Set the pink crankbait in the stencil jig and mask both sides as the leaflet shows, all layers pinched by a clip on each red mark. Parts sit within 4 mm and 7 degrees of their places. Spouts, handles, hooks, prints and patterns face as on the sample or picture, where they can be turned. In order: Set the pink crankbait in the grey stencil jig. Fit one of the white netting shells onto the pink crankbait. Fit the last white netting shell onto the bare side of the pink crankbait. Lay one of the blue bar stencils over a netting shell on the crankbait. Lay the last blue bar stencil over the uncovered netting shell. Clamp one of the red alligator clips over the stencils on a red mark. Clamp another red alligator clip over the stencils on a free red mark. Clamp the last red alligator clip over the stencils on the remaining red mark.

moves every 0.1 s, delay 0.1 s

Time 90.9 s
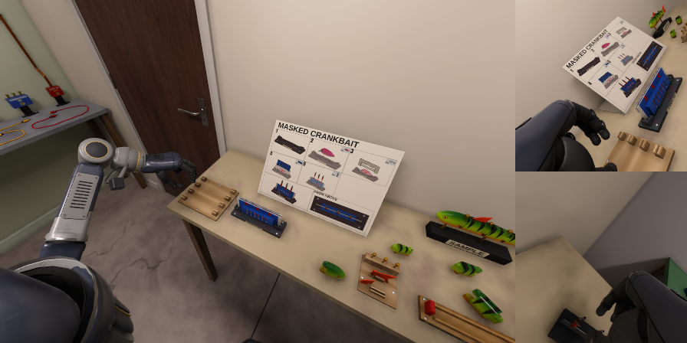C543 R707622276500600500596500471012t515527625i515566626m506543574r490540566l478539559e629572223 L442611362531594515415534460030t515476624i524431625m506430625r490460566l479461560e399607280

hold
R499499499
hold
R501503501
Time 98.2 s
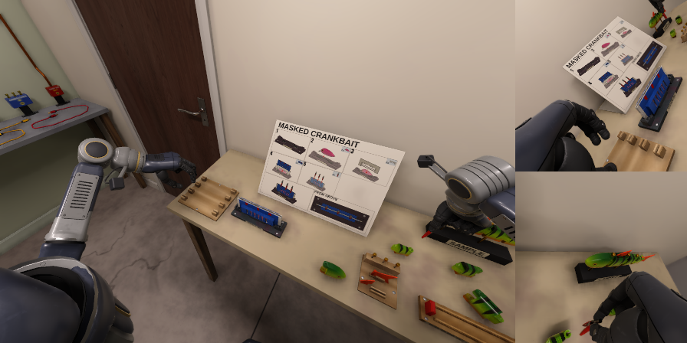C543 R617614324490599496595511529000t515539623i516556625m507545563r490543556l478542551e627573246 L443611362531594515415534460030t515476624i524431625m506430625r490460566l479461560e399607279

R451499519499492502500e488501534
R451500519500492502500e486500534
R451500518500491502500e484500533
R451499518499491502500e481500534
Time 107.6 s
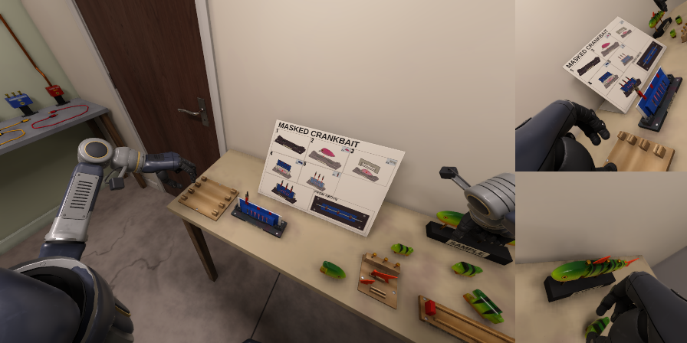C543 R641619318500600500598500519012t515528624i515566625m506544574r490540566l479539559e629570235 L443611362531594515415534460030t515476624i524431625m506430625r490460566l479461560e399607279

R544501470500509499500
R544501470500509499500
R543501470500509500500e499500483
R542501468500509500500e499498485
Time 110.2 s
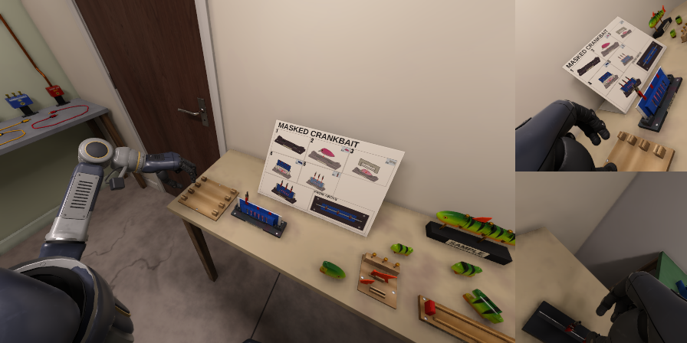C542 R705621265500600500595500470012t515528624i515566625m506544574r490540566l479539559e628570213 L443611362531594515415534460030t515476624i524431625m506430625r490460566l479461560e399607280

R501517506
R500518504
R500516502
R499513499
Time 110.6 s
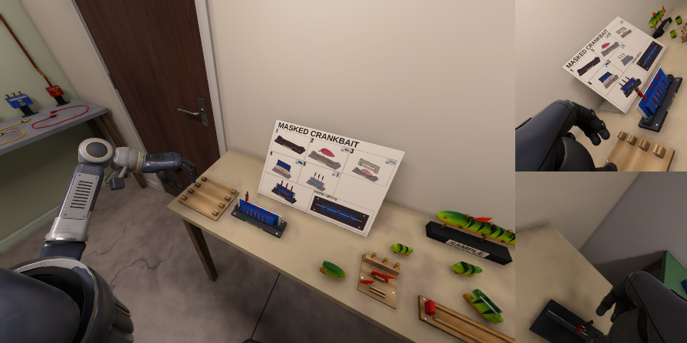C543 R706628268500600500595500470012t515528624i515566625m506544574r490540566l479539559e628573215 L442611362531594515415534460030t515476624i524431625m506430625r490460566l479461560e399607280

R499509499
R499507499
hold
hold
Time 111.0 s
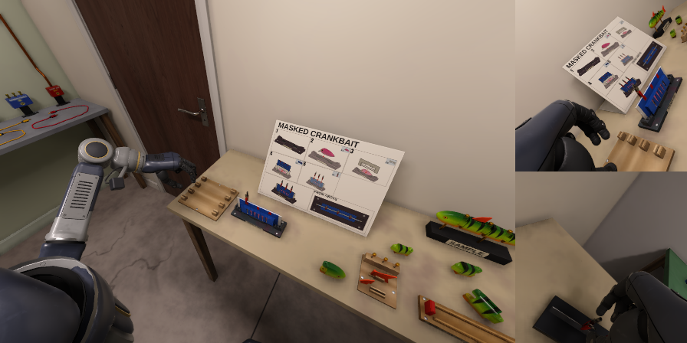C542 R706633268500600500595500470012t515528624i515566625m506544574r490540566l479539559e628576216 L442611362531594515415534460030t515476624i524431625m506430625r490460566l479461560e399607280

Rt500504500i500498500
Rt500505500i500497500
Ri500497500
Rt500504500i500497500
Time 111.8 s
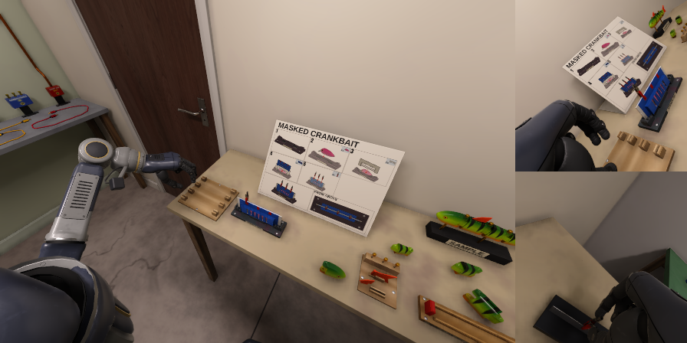C542 R706633268500600500595500470004t515534624i516561625m506543574r490540566l479539559e627576216 L443611362531594515415534460030t515476624i524431625m506430625r490460566l479461560e399607280

Rt502514496i502488496m500500498r500500498l500501499
Rt503524491i504481492m500500497r500500497l501500497
Rt503525490i504478490m500500497r500500497l501501497
Ri503476489m500500497r500500497
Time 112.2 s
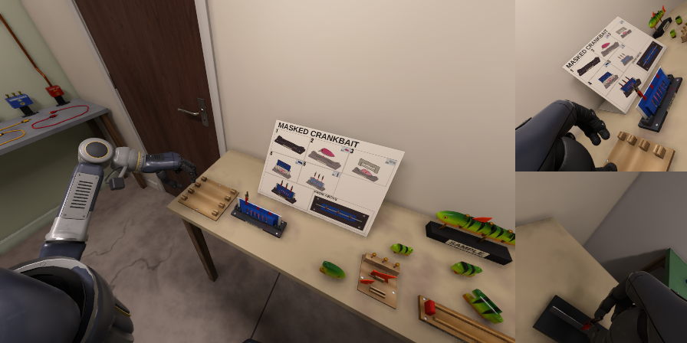C542 R706633268500600500595500470001t515536624i517560625m506544572r490540564l479539558e627576216 L442611362531594515415534460030t515476624i524431625m506430625r490460566l479461560e399607280

Rm500500497r500500497l501501498
Rm500500497r500500497l500500498
Rt506518492m500500497r500500497l500500498
hold
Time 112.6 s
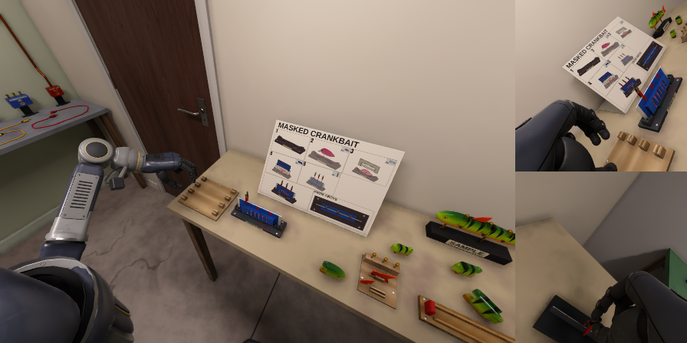C542 R706633268500600500595500470000t512541622i521555624m506544568r490540561l479540555e627576216 L442611362531594515415534460030t515476624i524431625m506430625r490460566l479461560e399607280

Rt508519492i499480490m501500497r500501497l500501498
hold
Rt509519492m500500497l500501498
hold
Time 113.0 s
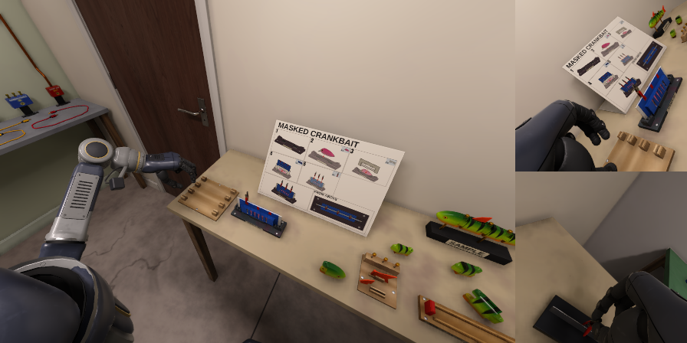C542 R706633268500600500595500470000t513541622i520555624m507544565r490541557l479541552e627576216 L442611362531594515415534460030t515476624i524431625m506430625r490460566l479461560e399607280

Rm500501499r499501499l500501499
hold
hold
Rt504510496i500489495
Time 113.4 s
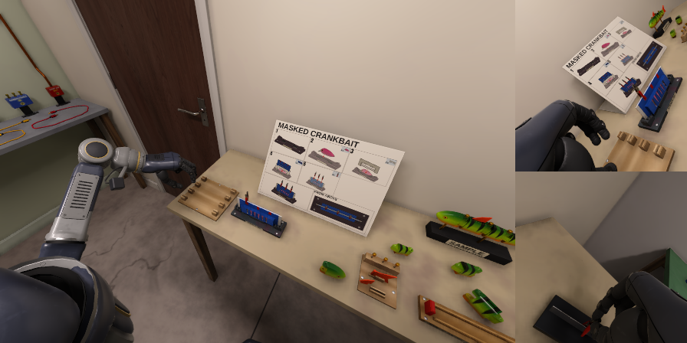C542 R706633268500600500595500470000t515540623i519556624m507544563r490542556l478542551e627576216 L442611362531594515415534460030t515476624i524431625m506430625r490460566l479461560e399607280

Rt499500500i500499500m500499500r501500500
Rt499499500i500501500
Rt500501499i500500499
Rt500501499
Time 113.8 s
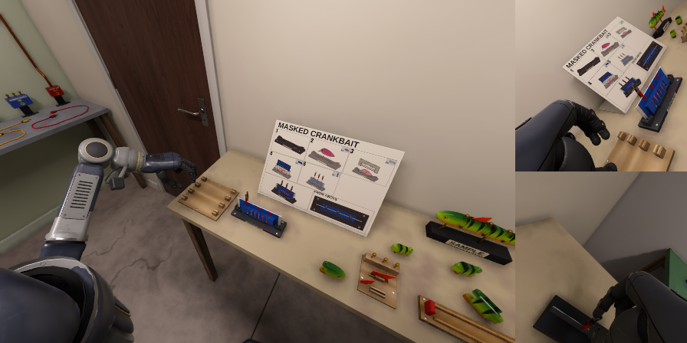C542 R706633268500600500595500470002t515535624i519560625m507544563r490542556l478542551e627576216 L442611362531594515415534460030t515476624i524431625m506430625r490460566l479461560e399607280

Rt500502499
Rt500503499
Ri501498499
Rt500504498
Ri501497499
Rt500501500i496502500m499500511r499499509l501497508
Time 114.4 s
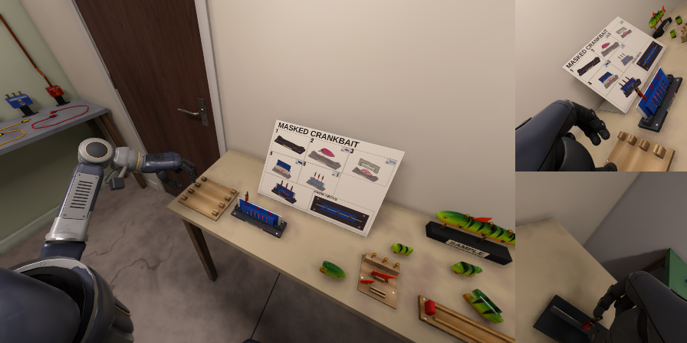C542 R706633268500600500595500470003t515534623i520561624m507544563r491542556l478542551e627576216 L442611362531594515415534460030t515476624i524431625m506430625r490460566l479461560e399607280

Rt501506499i497497499m500500509r499499508l501497507
Rt502514496i499489496m500501503r499500503l500499503
Rt502517494i501486495m500500497r500500497l500500498
Rt501513496i501489497m500500497r500500497
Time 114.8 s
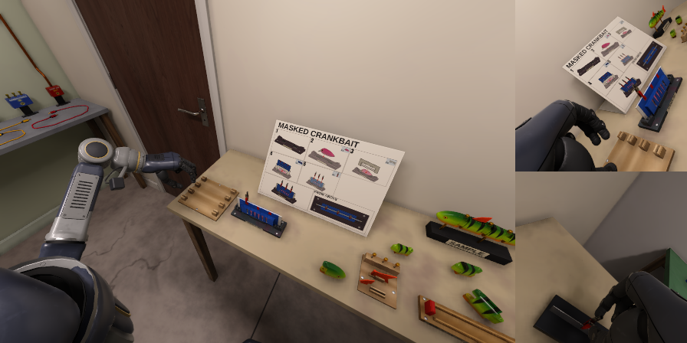C543 R706633268500600500595500470001t515536623i517561624m506544571r490541563l479539557e627576216 L442611362531594515415534460030t515476624i524431625m506430625r490460566l479461560e399607280

Rt501509498i501492498m500500497r500500497l501501498
Rt501506498i501494498m500500497r500501497l501501498
Rt500503499i500497499m500500499r500500499l500500499
Rt500500499i500499500m500500502r500500502l500499501
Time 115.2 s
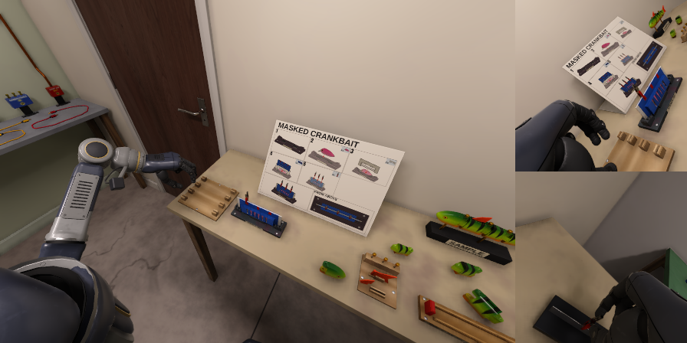C542 R706633268500600500595500470001t515536623i516561624m506544567r490541559l479540554e628576216 L443611362531594515415534460030t515476624i524431625m506430625r490460566l479461560e399607280

Rt500499500i500501500
Ri500502500r500500501
hold
Ri500500499
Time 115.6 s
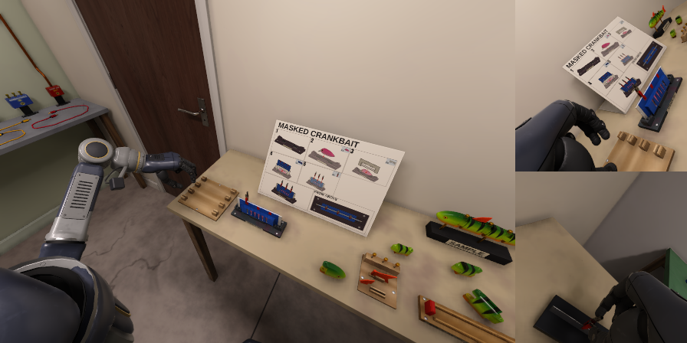C542 R706633268500600500595500470004t515534624i516563624m507544569r490541561l479539555e627576216 L443611362531594515415534460030t515476624i524431625m506430625r490460566l479461560e399607280

Ri500498500
Rt501501499
Rt501502499
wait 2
Rt500496501i500499501m500500506r500500505l500500505
hold
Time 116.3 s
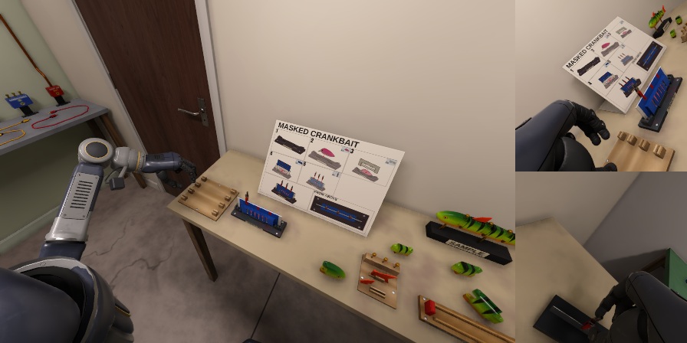C542 R706633268500600500595500470004t515534623i516562624m507544569r490541561l479539555e627576216 L442611362531594515415534460030t515476624i524431625m506430625r490460566l479461560e399607280

Ri500497501r500500504
Ri500495500
Ri500494500
Rt500503500i500496499
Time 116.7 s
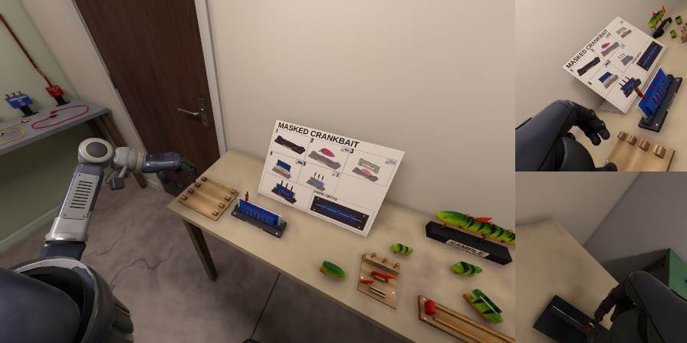C542 R706633268500600500595500470006t515530624i516560626m507544574r490540566l478539560e627576216 L442611362531594515415534460030t515476624i524431625m506430625r490460566l479461560e399607280

Rt501510498i502490496m500500498r500500498l501500498
Rt501517495i503483493m500500497r500500497
Rt502519494i504481492m500500497r500500497l501500497
Ri503481492m500500497r500500497
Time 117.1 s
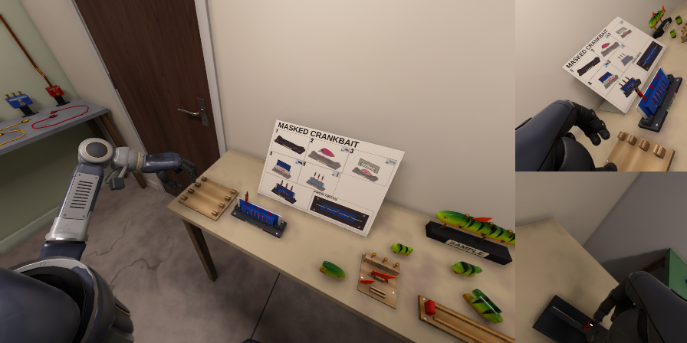C542 R706633268500600500595500470003t515532624i516557625m507544573r490540564l479539558e627576216 L442611362531594515415534460030t515476624i524431625m506430625r490460566l479461560e399607280

Rt502518494m500500497r500500497l501500497
Rt503517494m500500497r500500497
Rm500500497r500500497l500500498
Rm500500497r500501497l500500498
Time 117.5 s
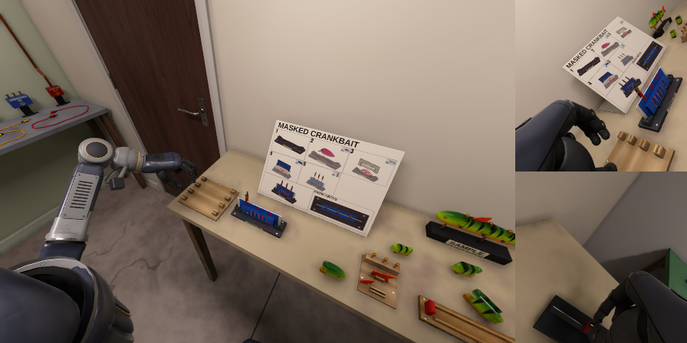C542 R706633268500600500595500470001t514534624i516556625m507544569r490540560l479539555e627576216 L442611362531594515415534460030t515476624i524431625m506430625r490460566l479461560e399607280

hold
Rm500500497r500501498l500501498
hold
hold
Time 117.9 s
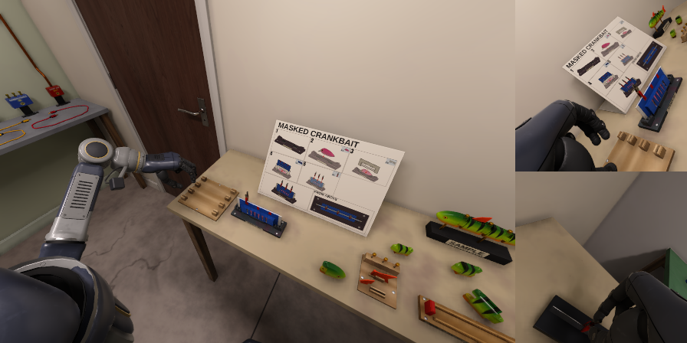C542 R706633268500600500595500470000t515535624i516556625m507544566r490541558l479540553e627576216 L442611362531594515415534460030t515476624i524431625m506430625r490460566l479461560e399607280

Rt504520493i504479491m500501498r499501499l500501499
Rt504520492
Rr499501499l500501499
Rt503520492r500501499
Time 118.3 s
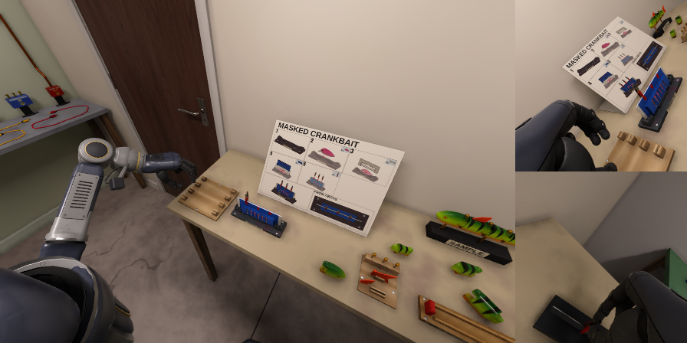C542 R706633268500600500595500470000t515535623i516555625m507545563r490542556l478541551e627576216 L442611362531594515415534460030t515476624i524431625m506430625r490460566l479461560e399607280

hold
hold
R499495499
R499489499
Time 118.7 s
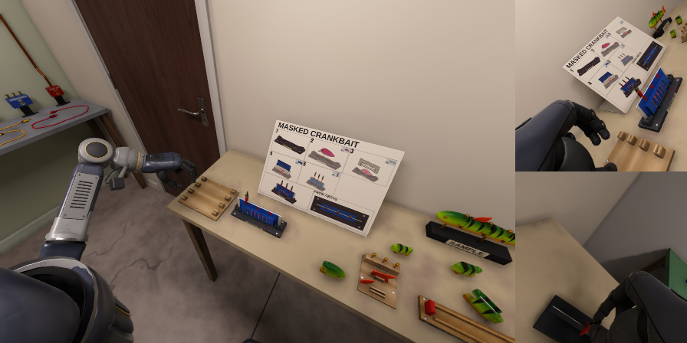C542 R706633268500600500595500470000t516537623i516555625m507545563r490543556l478541551e627576216 L442611362531594515415534460030t515476624i524431625m506430625r490460566l479461560e399607280

R499476500e501486497
R498465501500499500500e502481497
R490464507500497500500e502482497
R480471516500496500500
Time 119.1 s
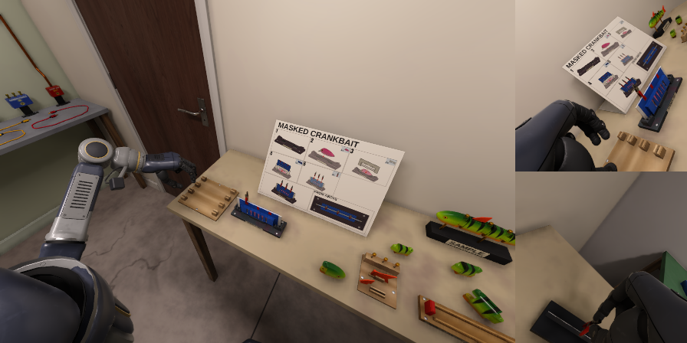C543 R705624268500600500596500471000t516537623i516555625m507545563r490543556l478541551e628571215 L442611362531594515415534460030t515476624i524431625m506430625r490460566l479461560e399607280

R471483526500494500500
R463494533500491500500
R459498535500491500500e501500505
R459498535500491500500e502498509
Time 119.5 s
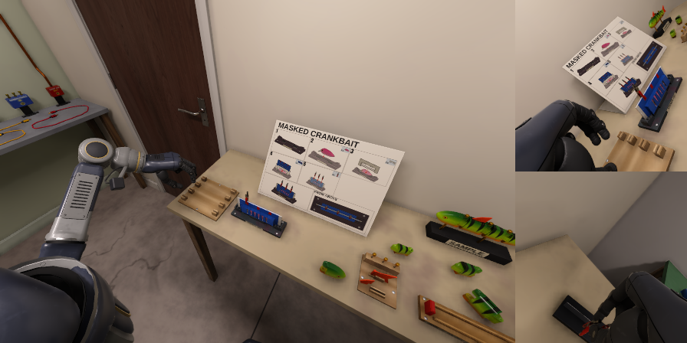C542 R694616279501600500598499480000t516537623i516555625m507545563r490543556l478541551e628568215 L443611362531594515415534460030t515476624i524431625m506430625r490460566l479461560e399607280

R458498534500491501500e502499511
R457498532501491501500e502501513
R456498531501490500500e502500513
R455499529500490500500
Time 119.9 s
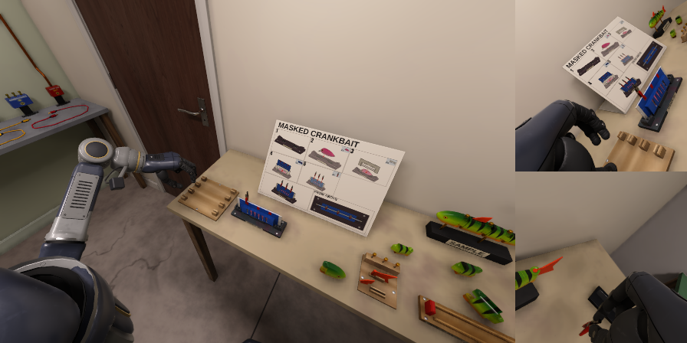C543 R675615294501600500600499493000t516537623i516555625m507545563r490543556l478541551e629568218 L443611362531594515415534460030t515476624i524431625m506430625r490460566l479461560e399607280

R455498528500491500500
R455498528500491501500e501501521
R454499527500490501500e501498521
R453499526500490500500e500500524
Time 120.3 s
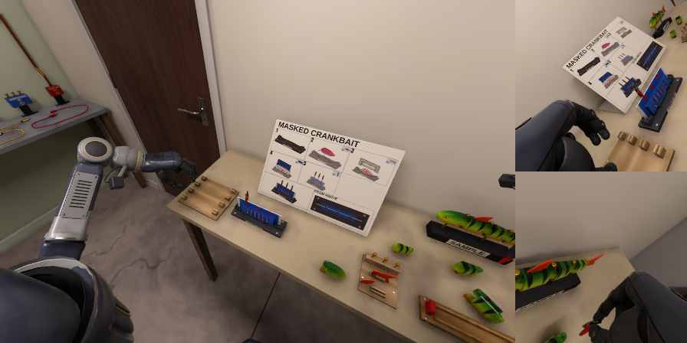C543 R655615307501600500600499508000t516537623i516555625m507545563r490543556l478541551e630568225 L443611362531594515415534460030t515476624i524431625m506430625r490460566l479461560e399607280

R452499525500491500500e499502527
R452499524500491500500e498500529
R452500523500491500500e497499530
R452499523500490501500e496501529
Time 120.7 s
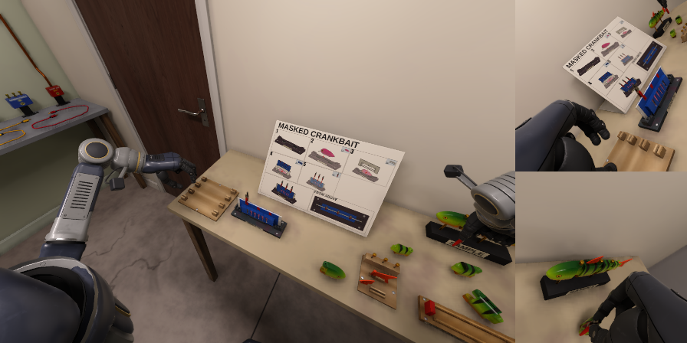C543 R635615318501600500597499522000t516537623i516555625m507545563r490543556l478541551e630569236 L443612362531594515415534460030t515476624i524431625m506430625r490460566l479461560e399607279

R451499522500490501500e494502531
R451499521500491500500e492499534
R450499520501491500500e490500534
R450499519501491500500t502517493i504479490e487501535
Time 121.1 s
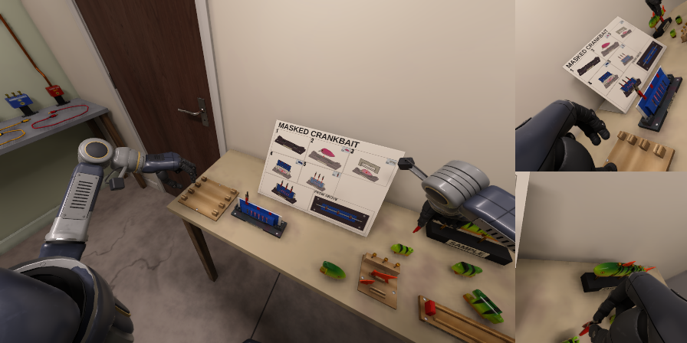C543 R613615328501600500593499536000t516537623i516555625m507545563r490543556l478541551e627568250 L443611362531594515415534460030t515476624i524431625m506430625r490460566l479461560e399607279

R450500518500491500500e485502535
R450500517500490501500e482501535
R450499517500490501500e480499535
R450499516500491500500e478498535
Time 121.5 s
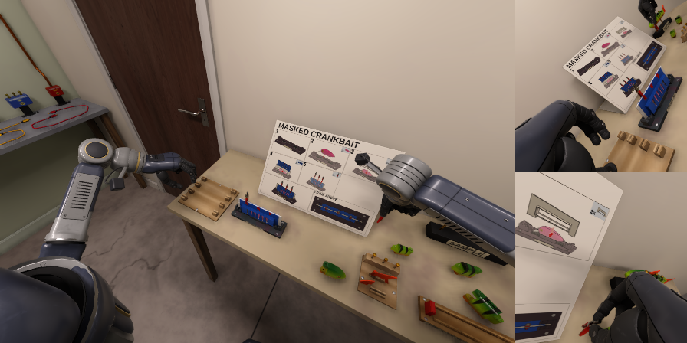C543 R591615337501600501587499549000t515537623i517555625m507545563r490543556l478541551e620569265 L443612362531594515415534460030t515476624i524431625m506430625r490460566l479461560e399607279

R449500515500491500500e475500534
R449500514501491500500e471500533
R449500513501491500500e471500530
R449500512500491501500e468500529
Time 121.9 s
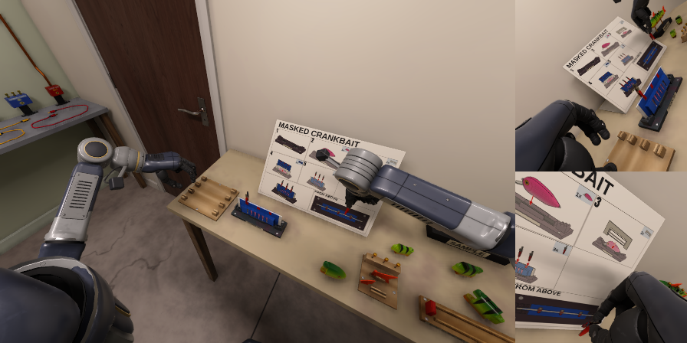C543 R568615344501600501579499561000t515537623i517555625m507545563r490543556l478541551e609568280 L443611362531594515415534460030t515476624i524431625m506430625r490460566l479461560e399607279

R448500511500491501500e467499527
R448499511501490500500
R448500509501491500500
R448500507501491500500e462499520
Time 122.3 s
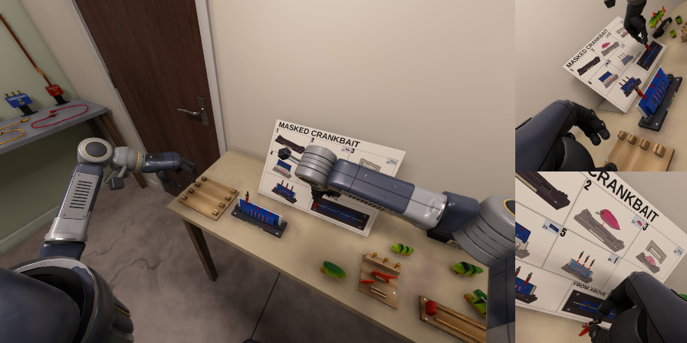C543 R545614349501600501570499571000t515537623i517555625m507545563r490543556l478541551e595567292 L443611362531594514415534460030t515476624i524431625m506430625r490460566l479461560e399607279

R448500505500491501500e463497517
R448500504500491501500e461498515
R448500504501491500500e459498513
R449500504501492500500
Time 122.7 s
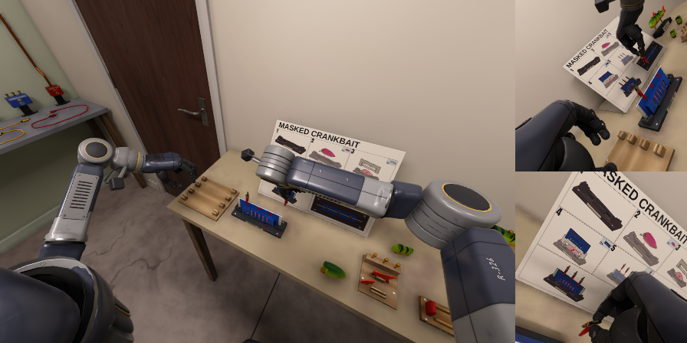C543 R522615352501600501560499580000t515537623i517555625m507545563r490543556l478541551e578567300 L443611362531594515415534460030t515476624i524431625m506430625r490460566l479461560e400607279

R459500503501493501500t504517494
R472500501501495501500
R486499500
R497499499500499500500
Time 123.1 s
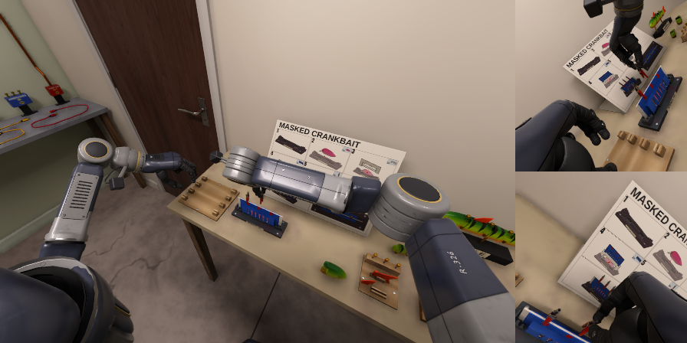C543 R504615354500600502551498586000t516536623i517555625m507545563r490543556l478541551e564567303 L443611362531594514415534460030t515476624i524431625m506430625r490460566l479461560e400607279

hold
hold
hold
hold
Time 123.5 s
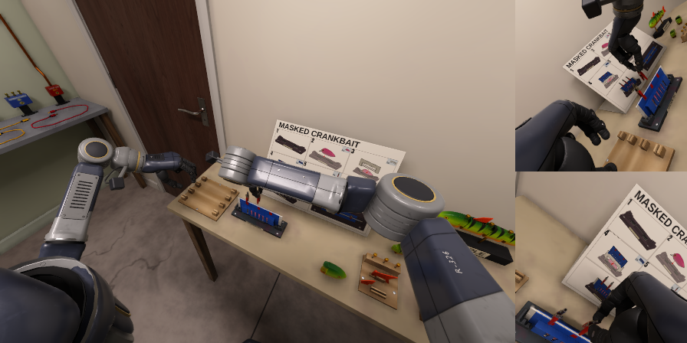C543 R502615354500600502550498586000t516536623i517555625m507545563r490543556l478541551e563567303 L443611362531594515415534460030t515476624i524431625m506430625r490460566l479461560e400607279

R501500498
R502500498
hold
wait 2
R501504498500494500500
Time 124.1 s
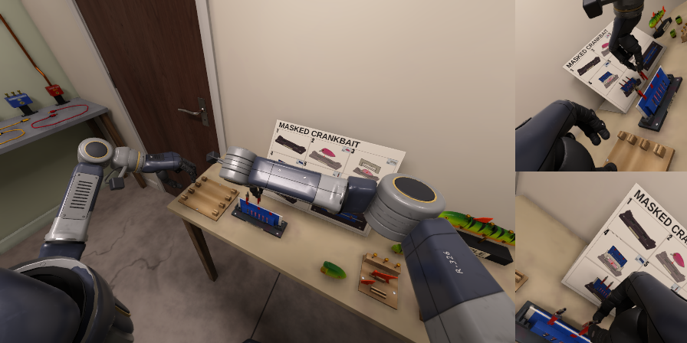C543 R503616354500600502550498586000t516536623i517555625m507545563r490543556l478541551e563567303 L443611362531594515415534460030t515476624i524431625m506430625r490460566l479461560e400607279

R501509498500488501500t502518493
R501511498501490501500e511505498
R501511498501494501500e506502499
R500509498e503503499
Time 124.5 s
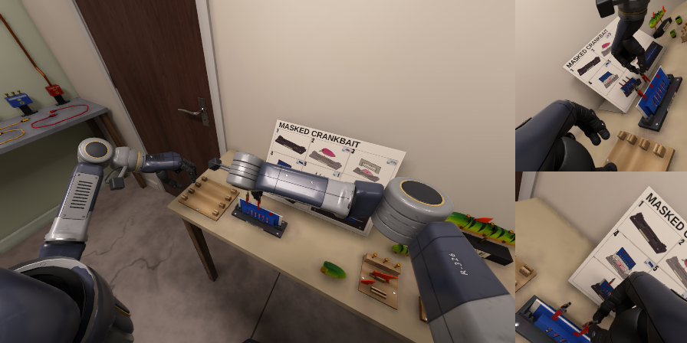C543 R503619354500600502540498592000t516536623i517555625m507545563r490543556l478541551e567569302 L443611362531594514415534460030t515476624i524431625m506430625r490460566l479461560e400607279

R500506497500499500500
R500503497
R500502497t502514495i503484493
R500501498501500500500t501505499i501495498
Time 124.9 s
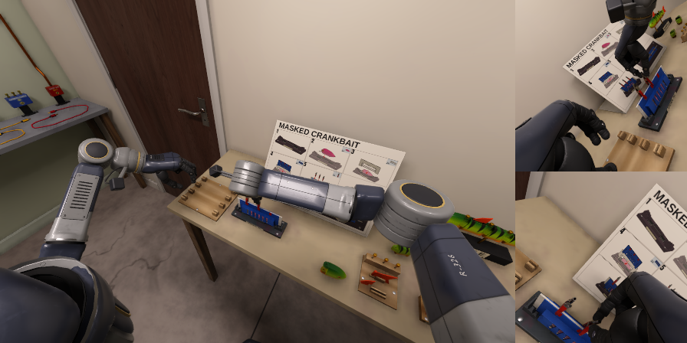C543 R502622353499600502537498593000t516536623i517555625m507545563r490543556l478541551e568570302 L443612362531594515415534460030t515476624i524431625m506430625r490460566l479461560e400607279

Rt500499500i499501500
Rt500498500i498501500
Rt499497499i499502499
hold
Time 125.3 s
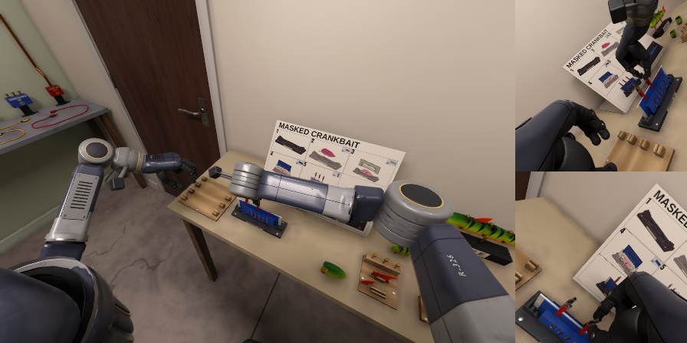C543 R502623353500600503537497593002t516534624i517557626m507545563r490543556l478541551e568570302 L443612362531594515415534460030t515476624i524431625m506430625r490460566l479461560e400607279

R501499499t500498500
Ri500503500m500500502r500499502l500499501
Rt499500501i499504501m500501504r500497503
Rt499500501m500500505r500498506l501498505
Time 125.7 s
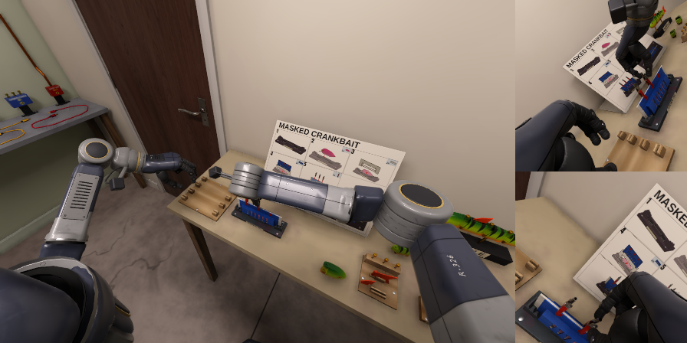C543 R502623353500600503537498593006t516531623i516559625m507545563r490542556l478541551e568570302 L443612362531594514415534460030t515476624i524431625m506430625r490460566l479461560e400607279

Rm499498507r500499504l501499504
Rt500499501r500500503
Rt500499500m500499504r500501504l500500502
Rm500500502
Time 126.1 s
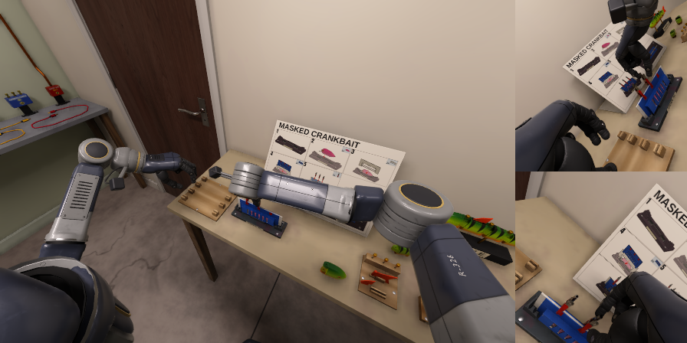C543 R502623353500600503537497593007t515531624i516563626m506543571r490540561l479540555e568570302 L443612362531594515415534460030t515476624i524431625m506430625r490460566l479461560e400607279

Rm500500502r500500502l500500502
Rm500500502r500500502
Rl500500502
Rr500500501
Rl501500501
R501497498l501500501
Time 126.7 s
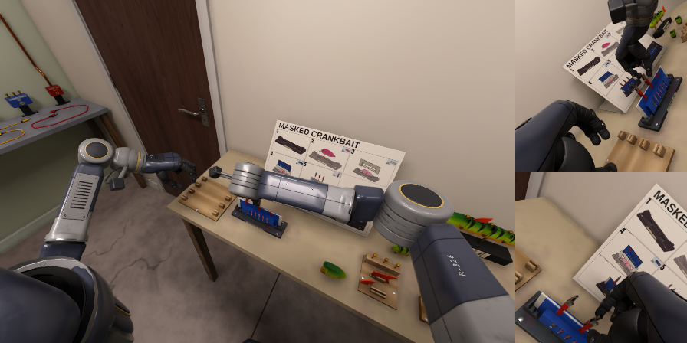C543 R502623353500600503537497593008t515530624i516563626m506543574r490541566l478539559e568570302 L443612362531594515415534460030t515476624i524431625m506430625r490460566l479461560e400607279

R502486498
R506476498500501500500t500497500i500504500
R521479494500504500500
R537489490500507500500i499503500e528495494
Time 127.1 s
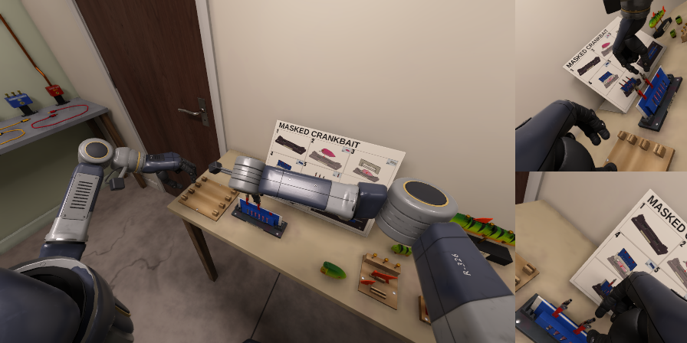C543 R503617353500600503538497592009t515530624i516564626m506543574r490541566l479539560e569568302 L443612362531594514415534460030t515476624i524431625m506430625r490460566l479461560e400607279

R548496489500509500500e536499490
R552500488499510500500e538501487
R552502487499510500500e538503484
R551501486500510500500e536502482
